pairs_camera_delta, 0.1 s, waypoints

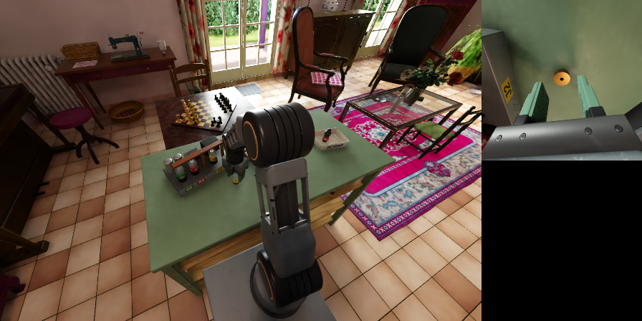R -21 62 762, 2 68 73, 85 37 -37, 46. Base. Camera 652, 0 -69 -73

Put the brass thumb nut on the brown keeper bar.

position x=+0 y=+3 z=+4 rotation rx=-0.4 ry=-0.8 rz=+0.3 | base forward=+0 left=+0 turn_left=+0.0
